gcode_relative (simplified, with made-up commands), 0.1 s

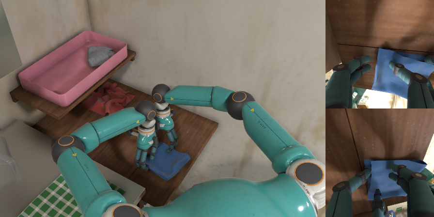R 529 3 843, -25 2 -97, -72 -67 17, 40, tips 0 -29 146, 12 28 146, -12 28 147. L 465 85 848, -17 3 -99, 68 -73 -13, 40, tips 0 29 146, 12 -28 147, -12 -28 147. Base. Camera -289 255 1848, 70 -21 -68, -27 -96 2

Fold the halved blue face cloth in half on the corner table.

T1 G91 G1 X0.0 Y0.0 Z0.0 A0.0 B0.0 C0.0 S40.9
T2 G91 G1 X0.0 Y0.7 Z-2.3 A0.0 B0.0 C0.0 S40.2
